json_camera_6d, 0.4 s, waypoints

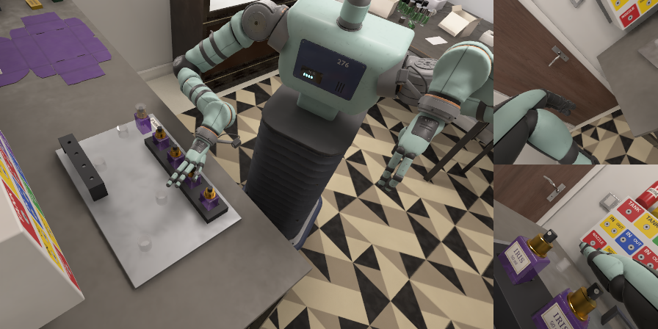R -161 43 865, -35 85 40, -36 28 -89, 25, tips 46 87 63, 22 120 81, 4 129 86. L 276 5 601, -14 62 77, 49 -63 60, 81, tips 13 10 103, 18 -89 104, 3 -90 105. Base. Camera 784, 14 -62 -77
{"right": {"position": [-0.161, 0.043, 0.865], "rotation": [0.868, 0.451, -0.206, -0.355, 0.276, -0.893], "gripper": 0.025, "thumb": [0.046, 0.087, 0.063], "index": [0.022, 0.120, 0.081], "middle": [0.004, 0.129, 0.086]}, "left": {"position": [0.276, 0.005, 0.601], "rotation": [-0.860, -0.462, 0.217, 0.492, -0.632, 0.599], "gripper": 0.081, "thumb": [0.013, 0.010, 0.103], "index": [0.018, -0.089, 0.104], "middle": [0.003, -0.090, 0.105]}, "base": [0.000, 0.000, 0.000]}

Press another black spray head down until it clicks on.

{"right": {"position": [-0.161, 0.049, 0.872], "rotation": [0.867, 0.453, -0.207, -0.357, 0.276, -0.892], "gripper": 0.025, "thumb": [0.046, 0.087, 0.063], "index": [0.022, 0.120, 0.081], "middle": [0.004, 0.128, 0.085]}, "left": {"position": [0.276, 0.005, 0.601], "rotation": [-0.860, -0.462, 0.218, 0.492, -0.632, 0.599], "gripper": 0.081, "thumb": [0.013, 0.010, 0.103], "index": [0.018, -0.089, 0.104], "middle": [0.003, -0.090, 0.105]}, "base": [0.000, 0.000, 0.000]}
